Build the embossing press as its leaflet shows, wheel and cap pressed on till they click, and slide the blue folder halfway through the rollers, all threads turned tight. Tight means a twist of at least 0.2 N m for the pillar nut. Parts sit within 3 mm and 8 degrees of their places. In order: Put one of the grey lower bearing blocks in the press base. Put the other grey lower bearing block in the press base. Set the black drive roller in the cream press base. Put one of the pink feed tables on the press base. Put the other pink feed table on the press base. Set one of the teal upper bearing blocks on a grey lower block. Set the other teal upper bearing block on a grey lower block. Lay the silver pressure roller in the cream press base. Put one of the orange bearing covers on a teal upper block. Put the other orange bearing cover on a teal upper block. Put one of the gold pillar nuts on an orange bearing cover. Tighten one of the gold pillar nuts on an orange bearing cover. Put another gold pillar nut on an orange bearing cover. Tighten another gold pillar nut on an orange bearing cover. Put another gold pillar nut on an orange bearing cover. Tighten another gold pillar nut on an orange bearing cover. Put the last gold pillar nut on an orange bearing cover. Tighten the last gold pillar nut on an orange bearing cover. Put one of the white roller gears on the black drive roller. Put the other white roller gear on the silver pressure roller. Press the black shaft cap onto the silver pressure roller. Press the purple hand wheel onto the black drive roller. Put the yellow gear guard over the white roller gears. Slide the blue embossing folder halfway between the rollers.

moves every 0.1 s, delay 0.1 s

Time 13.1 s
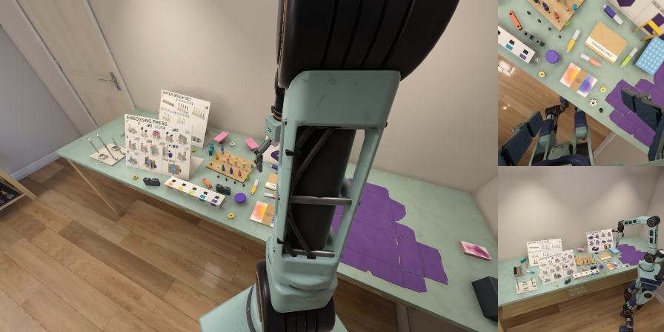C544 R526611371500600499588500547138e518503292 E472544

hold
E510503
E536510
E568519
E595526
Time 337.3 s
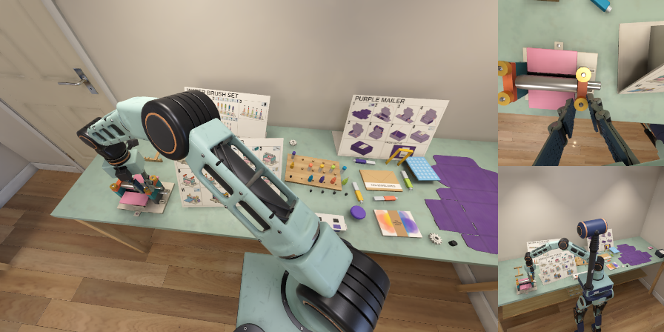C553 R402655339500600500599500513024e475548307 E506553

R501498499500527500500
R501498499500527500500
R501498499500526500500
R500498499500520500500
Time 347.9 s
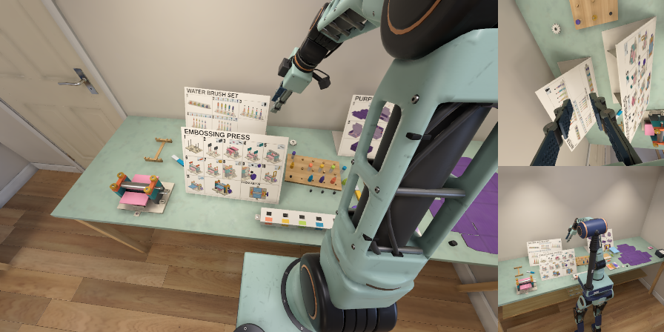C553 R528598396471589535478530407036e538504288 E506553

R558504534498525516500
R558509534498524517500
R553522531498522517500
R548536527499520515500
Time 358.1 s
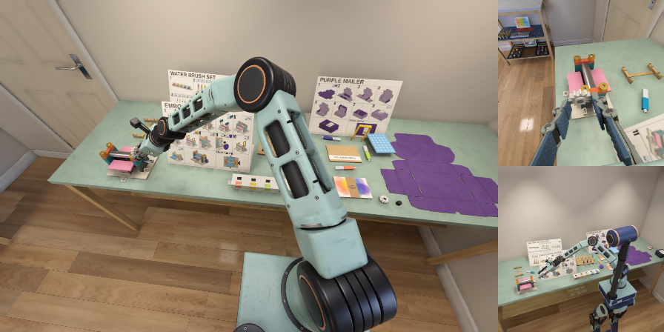C553 R389641374425563521511481598040e509548331 E506553

hold
hold
R503508504
R506517509
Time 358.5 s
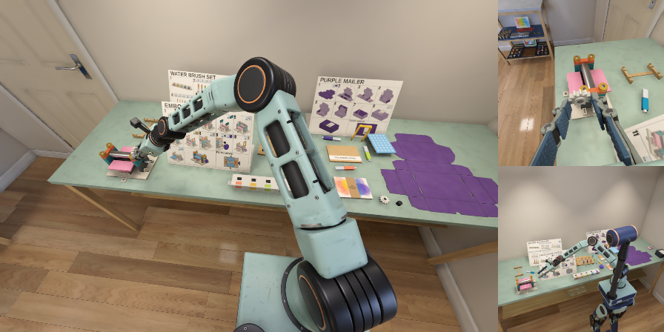C553 R389642374426564521511481598040e509549332 E506553

R510529515
R513538519
R512540519
R508535517499501501500
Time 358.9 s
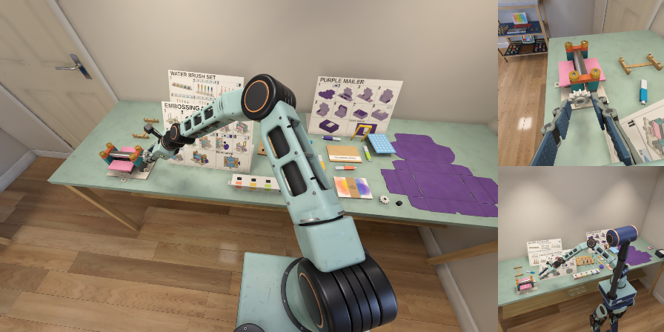C553 R394657382425563520511481598040e513563339 E506553

R499526511
R492515506
R493507502
hold
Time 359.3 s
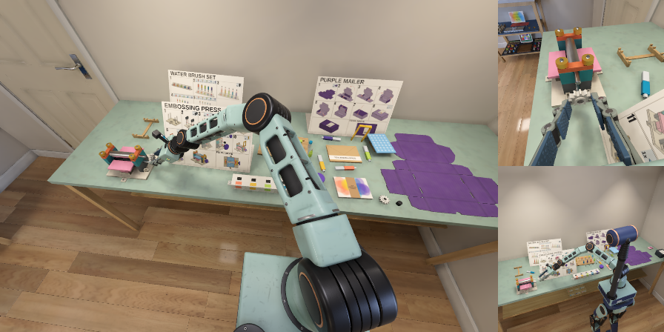C553 R393665385425563520511482598040e512571340 E506553

hold
hold
R498509500500499500500
R497518500
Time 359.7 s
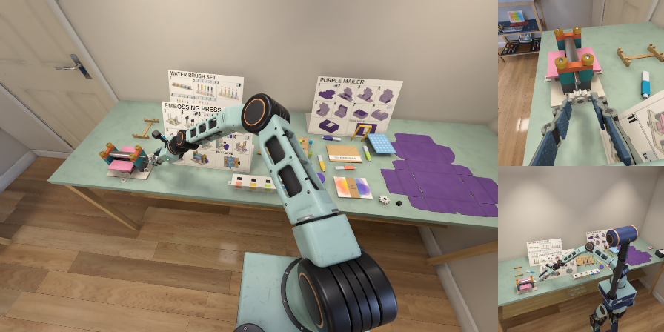C553 R392666385425563520511482598040e511573341 E506553

R495520501
R494514502499499501500
R496508501
R499503501500500500500
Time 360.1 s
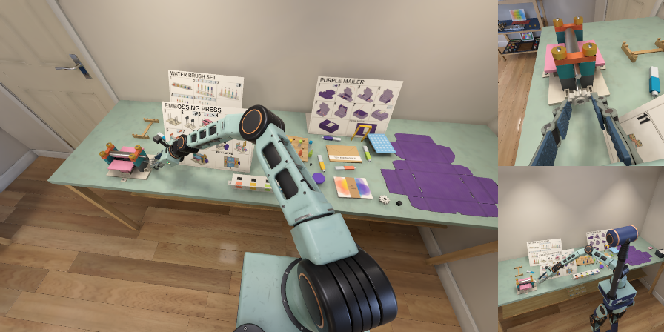C553 R390673386425563518510483598040e510580341 E506553

hold
hold
hold
R499500500
hold
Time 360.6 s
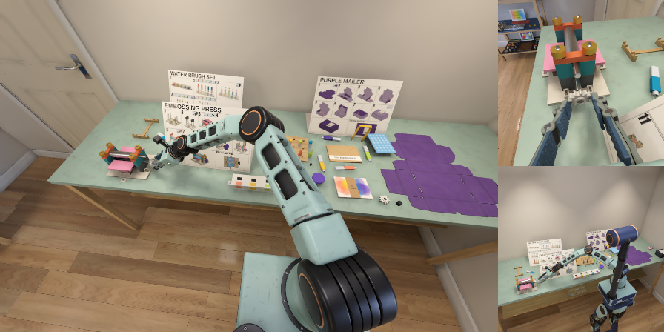C553 R390673386425563519510483598040e510581341 E506553

hold
R499500500
R497500500
R495500500
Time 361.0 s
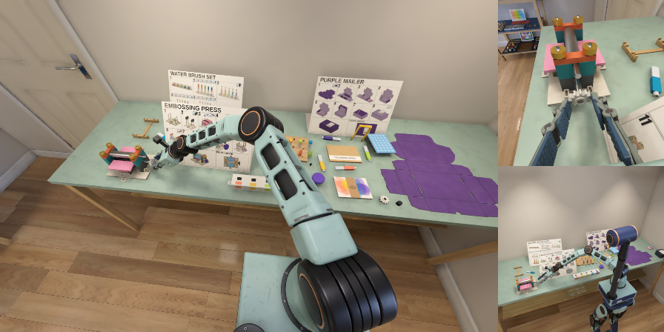C553 R390673386425563519510483598040e509581341 E506553

R495500501
R494500500
R494500500
R494500500
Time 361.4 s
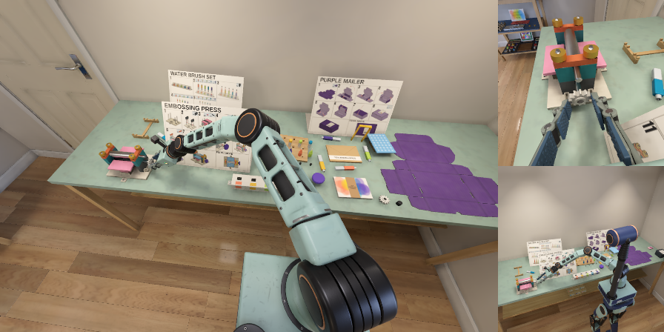C553 R387673386425563519510483598040e506581340 E506553

R494500500499500500500
R494500500
R494499500
R494499500
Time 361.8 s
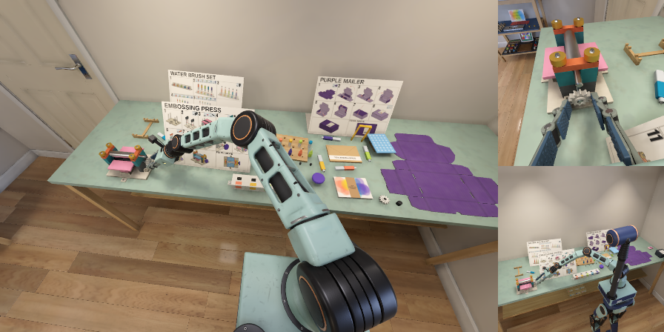C553 R385673386425563519511484598040e504582339 E506553

R494500500
R494500500
R494500500
R494499500
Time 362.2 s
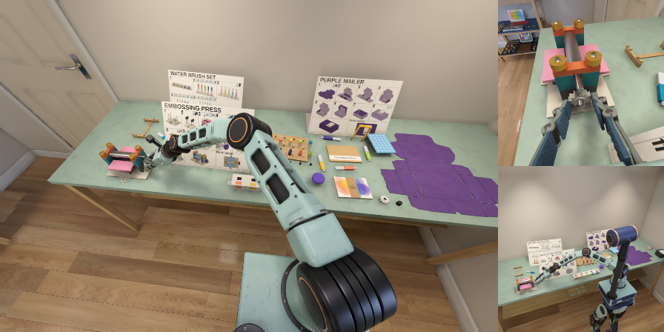C553 R382673387425563519511483598040e502583338 E506553

R494499500
hold
hold
hold
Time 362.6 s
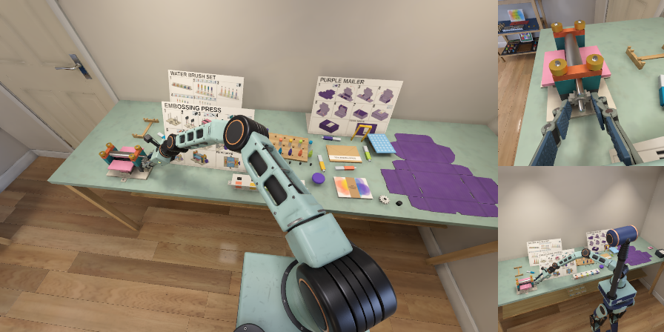C553 R380673387425563519511484598040e500584337 E506553

R500500499500500500512
hold
R500500500
hold
hold
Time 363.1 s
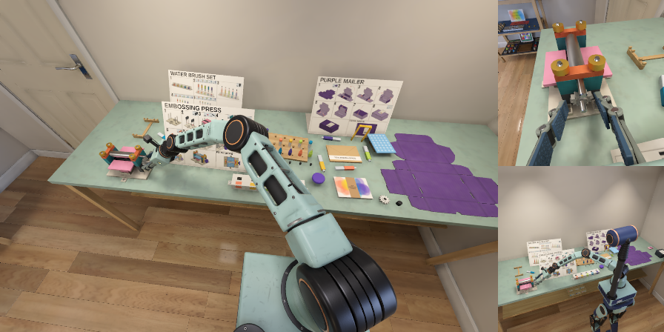C553 R380673387425564519511484598053e499584337 E506553

hold
hold
R508492498500500500505
R518484496
R530475495498500498500
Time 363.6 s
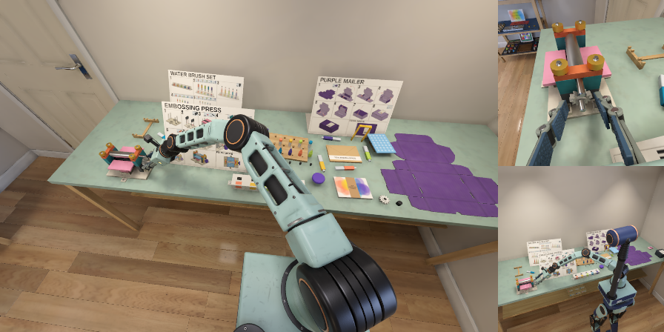C553 R382672386425564519511484598054e501582338 E506553

R540474494496501494500
R553482493494501491500
R563493491493501489500
R568500490492502488500
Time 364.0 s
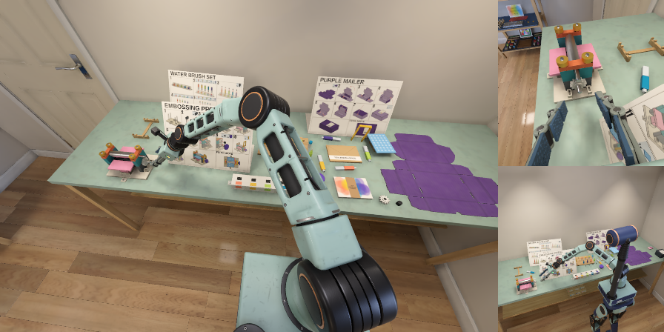C553 R403662383432571516511488599058e515559338 E506553

R567501490492502488500
R567501490492502488500
R567502490493502488500e517469487
R568502490493502488500
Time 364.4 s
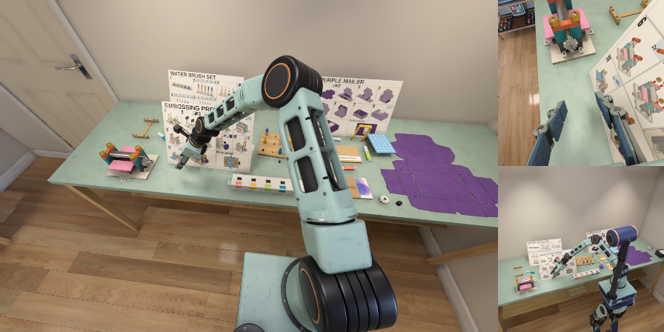C553 R428662379443582511513495599058e523548335 E506553

R567501490492502488500
R568501490493502487500
R567501490493503487500
R567501490493503487500
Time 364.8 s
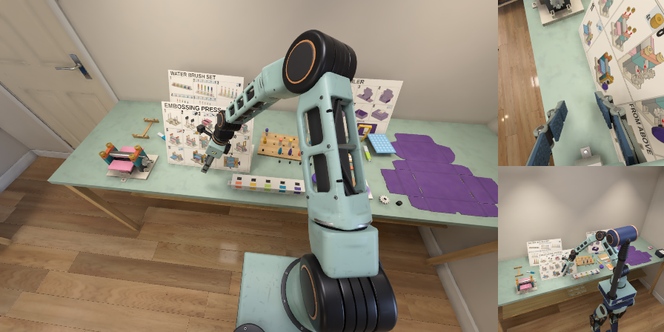C553 R457663375458591505516502599058e531536329 E506553

R568501490493502487500
R567501490494502487500
R567501490494503487500
R568501490494503487500
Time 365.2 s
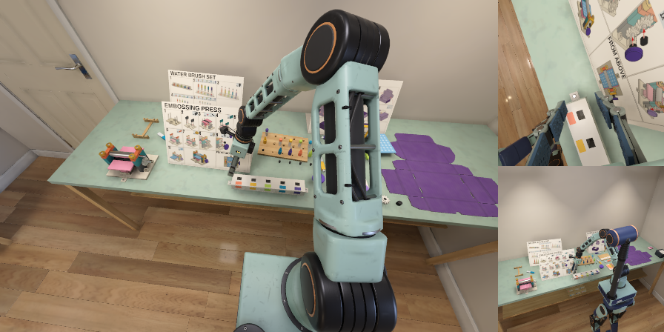C553 R487663371476597498521508597058e536529324 E506553

R568501490494503487500
R568500490494503487500
R568500489494503487500
R567500490495503487500
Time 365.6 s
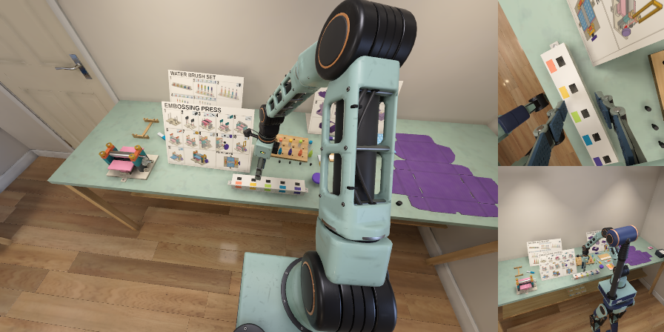C553 R516664367493599490528511595058e540526321 E506553

R567501491495503487500
R567501490495503487500
R568500490495503486500e499503504
R567500490496502486500e499505505
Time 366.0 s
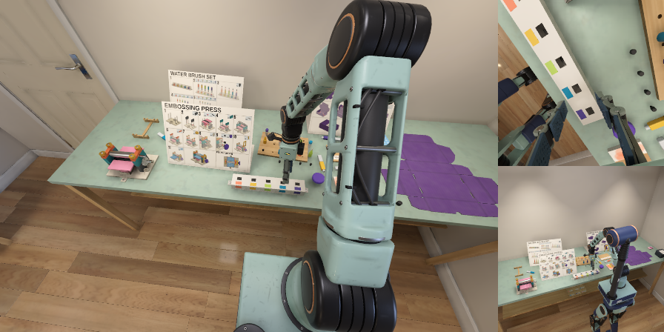C553 R546664362511598483534512593058e543525321 E506553

R567500491496502486500e502508506
R567500491496503487500e503510508
R568500490496503486500e504512510
R567500490496502486500e504513511
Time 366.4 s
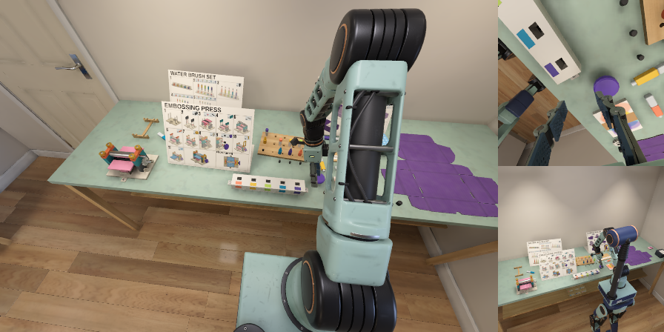C553 R575664358528593476541511591058e544528323 E506553

R567500490497502486500
R568500491497502486500
R567500491497502486500
R568501491497502486500
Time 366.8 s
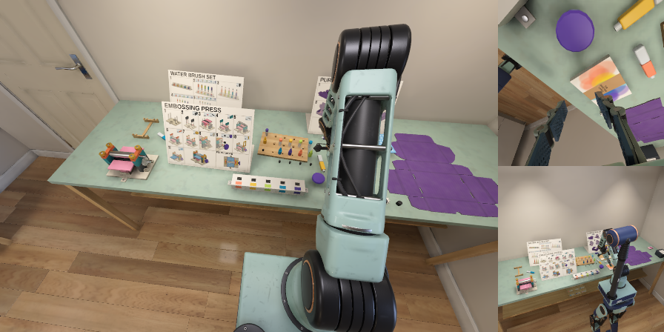C553 R604664354544585470546507589058e548535328 E506553

R566503491497502486500
R558511492498501488500
R549518494499500490500
R533521495499500493500
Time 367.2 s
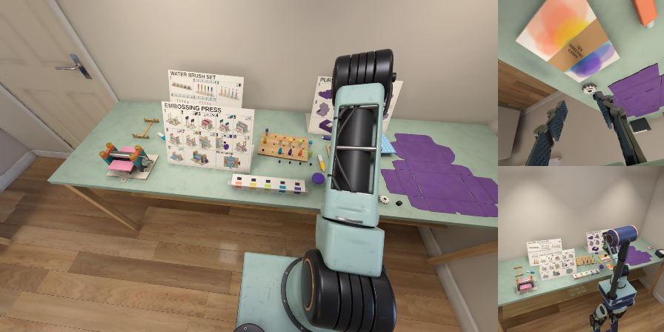C553 R632666349558574465550502587058e553546334 E506553

R516519496
R506512498
hold
hold
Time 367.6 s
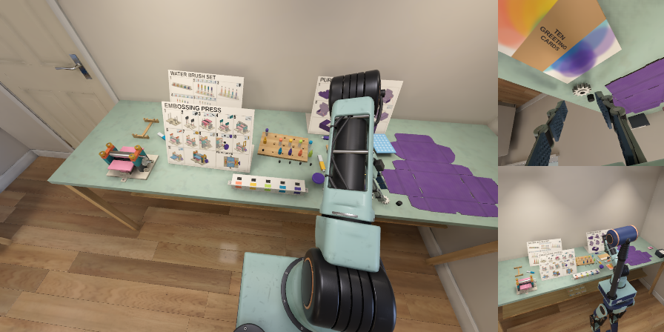C553 R641674347562570464550500586058e556556338 E506553

hold
hold
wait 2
R500501501
hold
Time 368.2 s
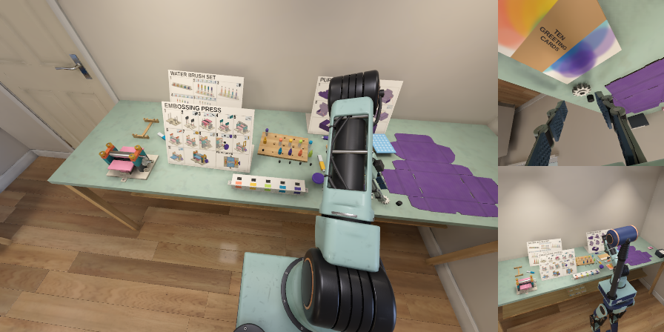C553 R641674347562570464550500587058e556556338 E506553

hold
hold
R507508497
R514515495
R516517493
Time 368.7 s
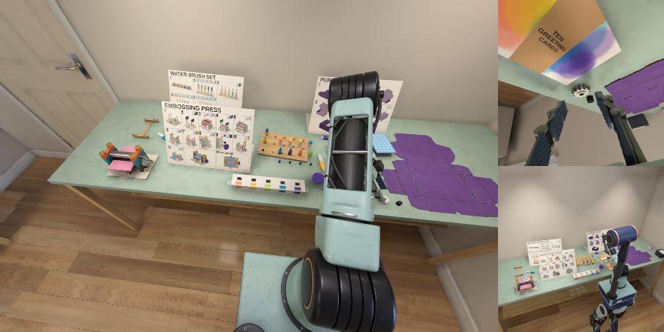C553 R643675347562570464550500587058e557557338 E506553

R513513494
R506507496
R502502499
hold
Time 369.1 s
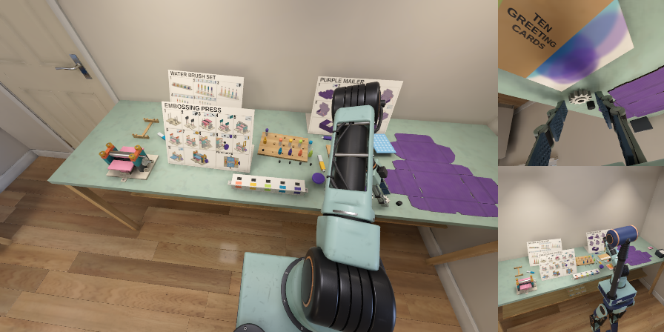C553 R648681345562570464550500586058e561563339 E506553

hold
R500500500500500500475
hold
hold
hold
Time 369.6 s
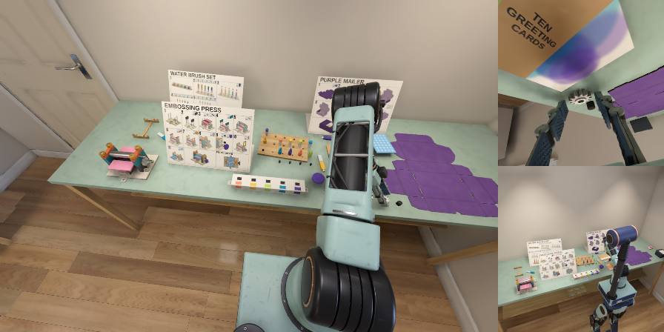C553 R648681345562570464550500587045e561563339 E506553

hold
hold
R500494500
R500483500500500500490
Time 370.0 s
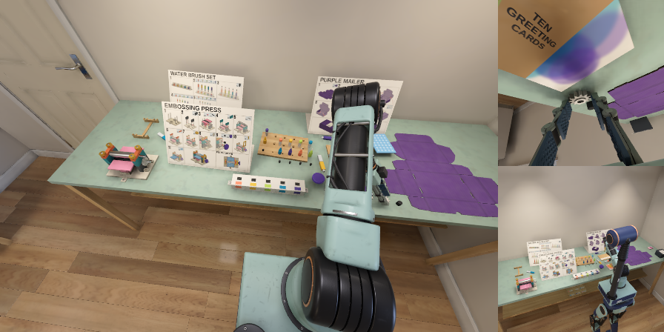C553 R648681345562570464550500587040e561563339 E506553

R491471501500500502500
R475463503501500505500
R458465507501500507500
R445476509501500510500
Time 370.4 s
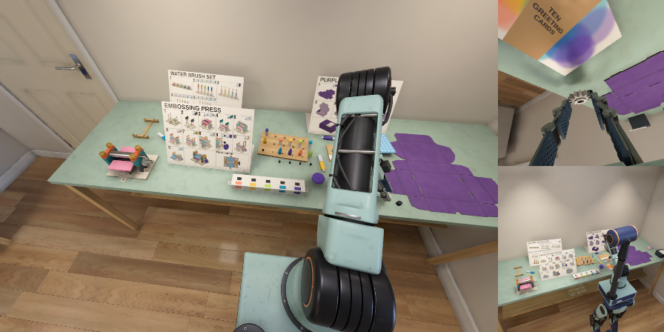C553 R643670346560572466549501587040e558551335 E506553

R436487511502499512500
R433493511502499512500
R433496511502498512500
R432498511502498513500
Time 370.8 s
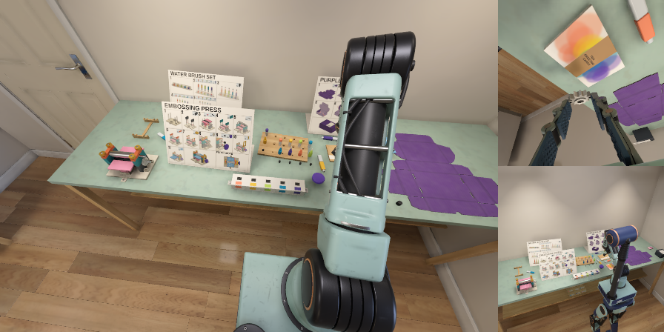C553 R617662350549581469547505588040e552535328 E506553

R432498511503499513500
R432498512503499513500
R432498511503498513500
R432498511503498513500
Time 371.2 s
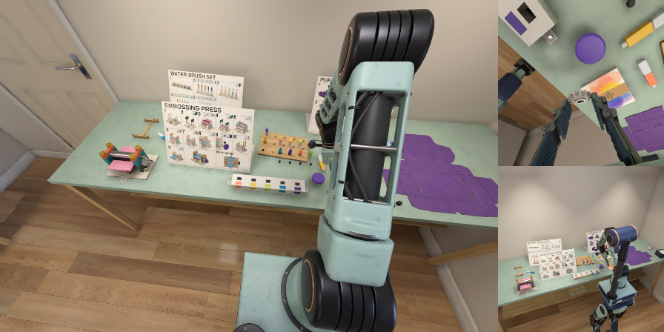C553 R584660355533591475542510590040e546526321 E506553

R432498512503498513500
R432498512504498513500
R431498512504498513500
R432498511504498512500e490497497
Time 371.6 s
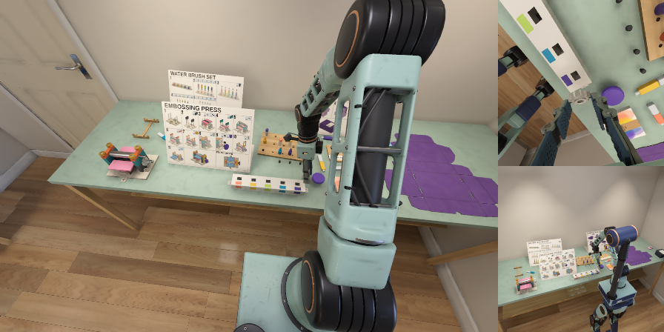C553 R558659359518596480538512592040e544523318 E506553

R432498512504498513500e490498499
R432497512504497513500e493499500
R432497512504497512500
R432498512504498512500
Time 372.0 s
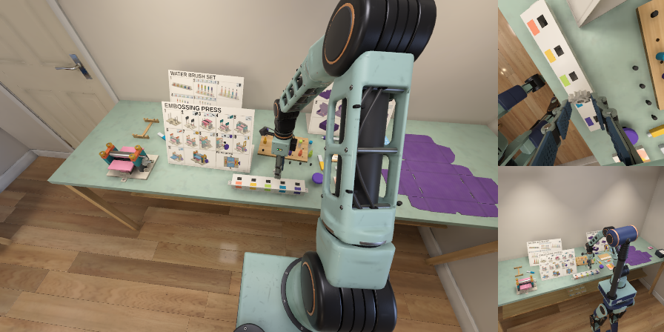C553 R529658364502599486532513594040e539522318 E506553

R432498512505498513500
R432497511505497513500
R433497511505497512500
R433497512505498512500
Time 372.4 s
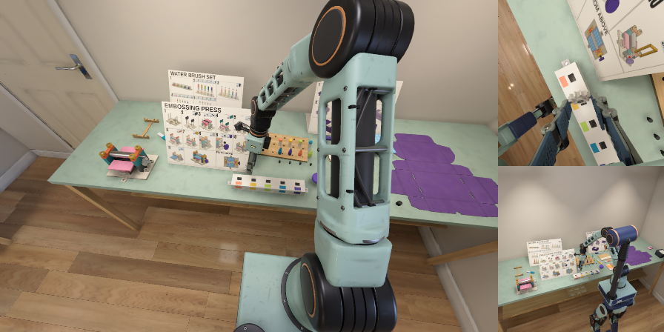C553 R495657369483598493525511596040e534525320 E506553

R433497512506498512500
R432497512506498512500
R432497512506498512500
R433497512506498512500
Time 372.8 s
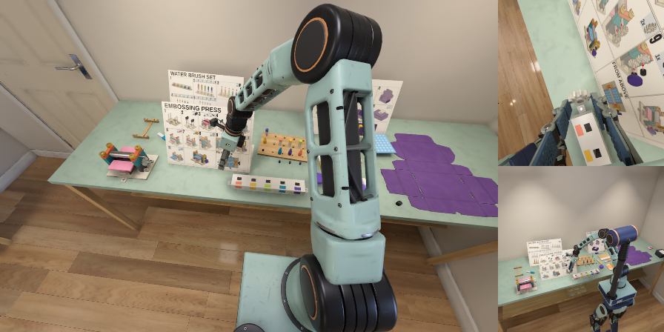C553 R469655373469595498520508598040e530529324 E506553

R432497512506498512500
R433497512506498511500
R433497511507498511500
R434497511507498512500
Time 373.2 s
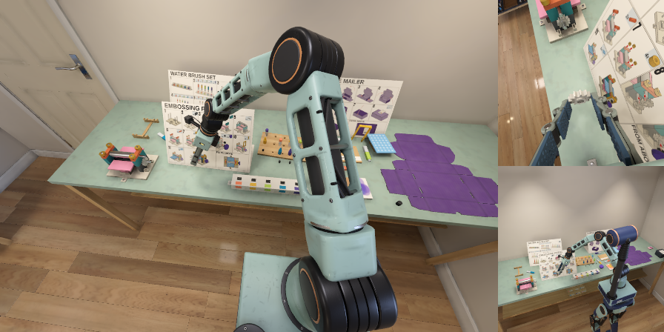C553 R440654378454588504516503599040e523537329 E506553

R434496511507498512500
R435497512506499511500
R439498511506499510500
R443499510506499510500
